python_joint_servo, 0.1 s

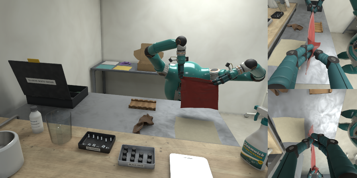R joints 154 59 -90 77 -51 101 54, 504 -104 289, 0 14 -99, -100 -1 0, 0, tips 0 -5 146, 12 5 148, -12 7 147. L joints 112 83 -52 97 -38 72 -134, 500 123 266, 1 -82 -57, -100 -1 -1, 0, tips 0 5 146, 12 -4 147, -12 -5 147. Torso joints 368. Base. Camera 1698 -242 621, -92 -15 -36, -17 98 3
right.servo_j([2.688, 1.027, -1.569, 1.340, -0.895, 1.767, 0.941])
right.gripper.move(0.000)
right.move_thumb(0.000, -0.005, 0.146)
right.move_index(0.012, 0.005, 0.148)
right.move_middle(-0.012, 0.007, 0.147)
left.servo_j([1.946, 1.448, -0.914, 1.685, -0.664, 1.248, -2.332])
left.gripper.move(0.000)
left.move_thumb(0.000, 0.005, 0.146)
left.move_index(0.012, -0.004, 0.147)
left.move_middle(-0.012, -0.005, 0.147)
torso.move(0.368)
base.move(0.000, 0.000, 0.000)

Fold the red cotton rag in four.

right.servo_j([2.688, 1.029, -1.570, 1.339, -0.896, 1.770, 0.941])
right.move_thumb(0.000, 0.004, 0.142)
right.move_index(0.012, -0.003, 0.144)
right.move_middle(-0.012, -0.001, 0.144)
left.servo_j([1.947, 1.451, -0.915, 1.682, -0.664, 1.254, -2.328])
left.move_thumb(0.000, -0.002, 0.143)
left.move_index(0.012, 0.001, 0.145)
left.move_middle(-0.012, 0.002, 0.144)
